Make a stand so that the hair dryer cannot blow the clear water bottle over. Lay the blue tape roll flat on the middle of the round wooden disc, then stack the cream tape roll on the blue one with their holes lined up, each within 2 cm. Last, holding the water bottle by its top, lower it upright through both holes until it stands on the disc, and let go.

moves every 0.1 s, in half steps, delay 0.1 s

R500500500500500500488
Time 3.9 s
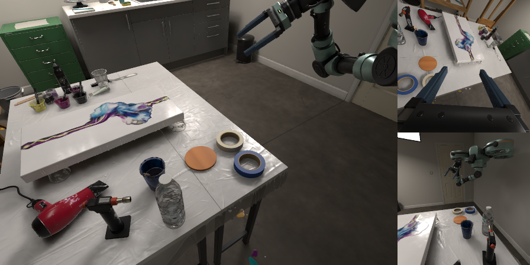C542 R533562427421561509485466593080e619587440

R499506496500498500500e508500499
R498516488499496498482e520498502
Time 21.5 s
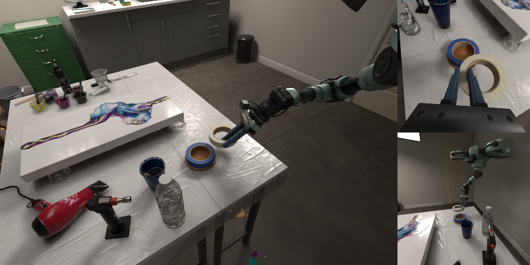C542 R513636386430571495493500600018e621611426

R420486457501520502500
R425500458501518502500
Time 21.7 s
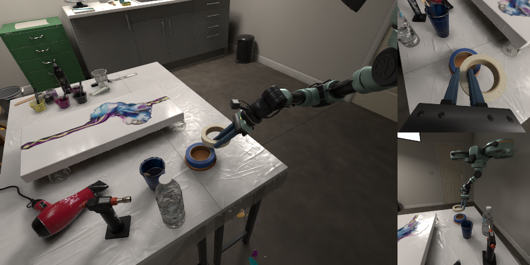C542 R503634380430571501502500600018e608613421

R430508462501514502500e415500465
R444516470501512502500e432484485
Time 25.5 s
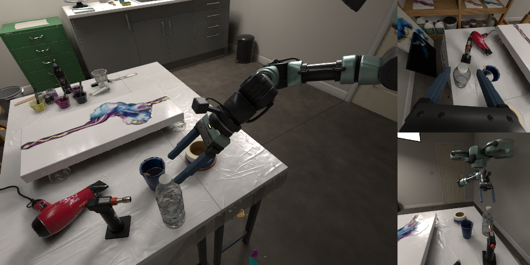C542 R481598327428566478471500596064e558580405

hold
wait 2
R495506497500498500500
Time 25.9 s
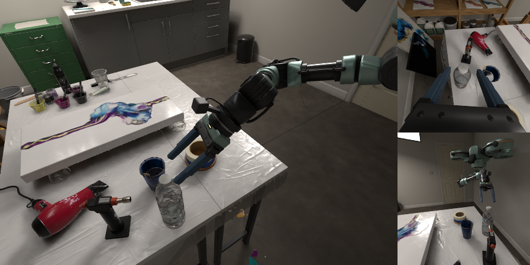C542 R481598327428566478471500596064e558580405

R489514498
R482524496
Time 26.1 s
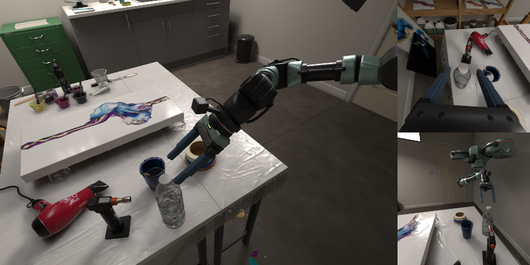C542 R480599326428566478470500595064e558580404

R475532494
R476530491
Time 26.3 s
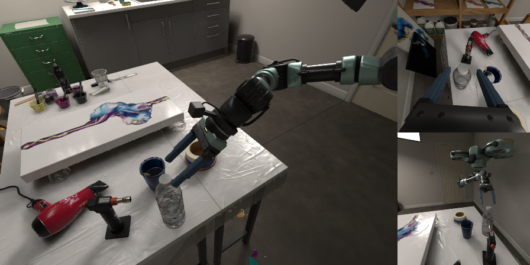C542 R478602326428566478470500595064e558582403

R481524494
R486516496499500498500
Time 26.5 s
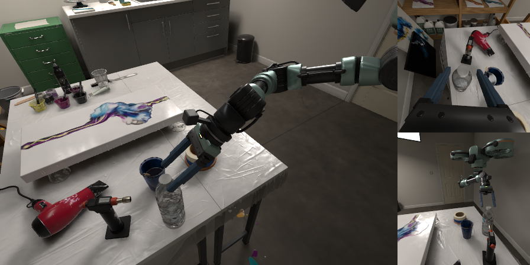C542 R475605325428566478470500595064e558583402

R491510499
R497504499
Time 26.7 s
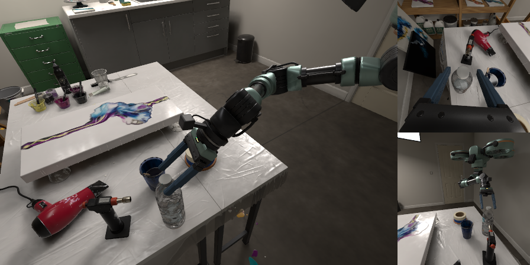C542 R473607325429567478470500595064e558583401

hold
R500500500500500500460
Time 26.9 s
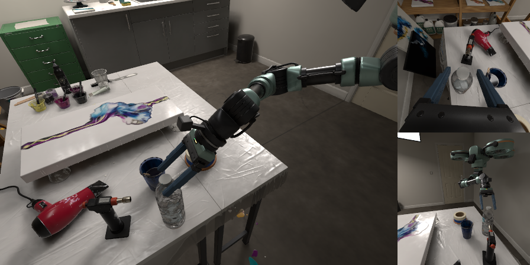C542 R473607325429566478470500595064e558583401

R500500500500500500460
R500500500500500500460
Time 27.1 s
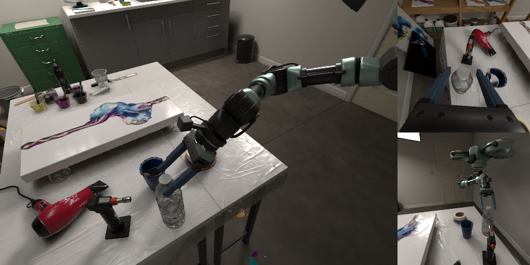C542 R473607325429567478470500595041e558583401

R500500500500500500460
R500500500500500500469
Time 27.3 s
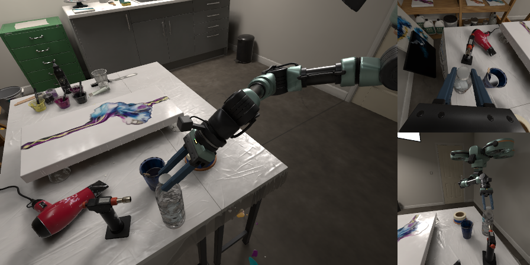C542 R473607325429566478470500595031e558583401

hold
hold
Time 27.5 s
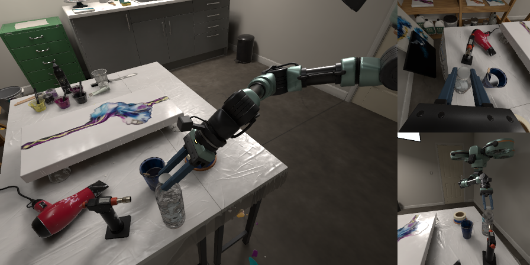C542 R473607325429566478470500595031e558583401

hold
R501488504
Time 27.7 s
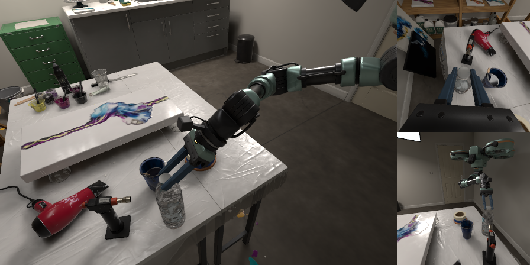C542 R473607325429566478470500595031e558583401

R504472511
R511454534501504502500
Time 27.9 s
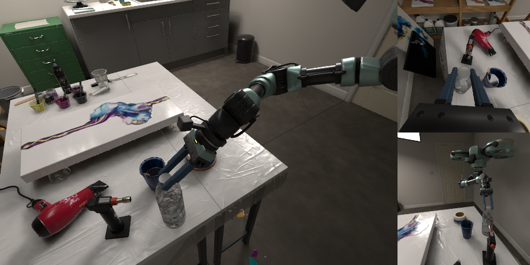C542 R474605325429567478470500595031e558582402

R520444559501508502500
R527446580500514500500
